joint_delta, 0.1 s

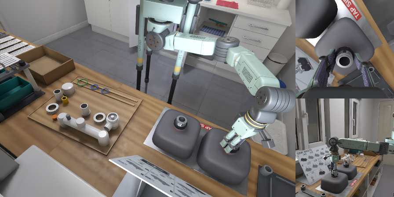R joints -77 101 87 66 81 97 -27, 688 430 121, 0 0 -100, -60 80 0, 54. Torso joints 610. Base. Camera 1087 167 659, -68 -15 -72, -29 95 7

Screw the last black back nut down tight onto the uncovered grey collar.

R500494491503512502784491 B500500500
